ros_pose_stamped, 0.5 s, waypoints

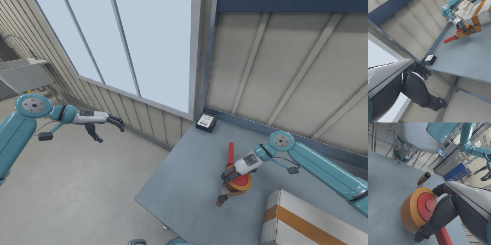R 354 -225 103, 4 3 -100, -27 96 2, 96, tips 8 -12 122, 21 107 122, 4 104 124. L 471 304 243, 9 -15 -98, -49 85 -18, 73, tips 21 -2 124, 21 -90 125, 4 -90 125. Base. Head 0 42. Camera 122 0 620, 74 0 -67, 0 -100 0
right_pose: {position: {x: 0.3542, y: -0.2249, z: 0.1035}, orientation: {x: -0.137, y: 0.990, z: 0.013, w: 0.023}}
right_gripper: {position: 0.0960}
right_thumb: {thumb_x: 0.0078, thumb_y: -0.0117, thumb_z: 0.1222}
right_index: {index_x: 0.0211, index_y: 0.1074, index_z: 0.1219}
right_middle: {middle_x: 0.0039, middle_y: 0.1044, middle_z: 0.1239}
left_pose: {position: {x: 0.4713, y: 0.3041, z: 0.2427}, orientation: {x: -0.258, y: 0.962, z: -0.084, w: 0.027}}
left_gripper: {position: 0.0735}
left_thumb: {thumb_x: 0.0209, thumb_y: -0.0019, thumb_z: 0.1243}
left_index: {index_x: 0.0215, index_y: -0.0903, index_z: 0.1251}
left_middle: {middle_x: 0.0039, middle_y: -0.0903, middle_z: 0.1253}
base: {forward: 0.0000, left: 0.0000, turn_left: 0.000}
head: {pan: 0.000, tilt: 0.733}

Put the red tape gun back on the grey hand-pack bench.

right_pose: {position: {x: 0.3552, y: -0.2256, z: 0.0756}, orientation: {x: -0.137, y: 0.990, z: 0.013, w: 0.028}}
right_gripper: {position: 0.0873}
right_thumb: {thumb_x: 0.0099, thumb_y: 0.0278, thumb_z: 0.1257}
right_index: {index_x: 0.0206, index_y: 0.0871, index_z: 0.1260}
right_middle: {middle_x: 0.0037, middle_y: 0.0829, middle_z: 0.1242}
left_pose: {position: {x: 0.4714, y: 0.3044, z: 0.2425}, orientation: {x: -0.258, y: 0.962, z: -0.084, w: 0.027}}
left_gripper: {position: 0.0739}
left_thumb: {thumb_x: 0.0213, thumb_y: -0.0018, thumb_z: 0.1243}
left_index: {index_x: 0.0214, index_y: -0.0906, index_z: 0.1252}
left_middle: {middle_x: 0.0040, middle_y: -0.0902, middle_z: 0.1253}
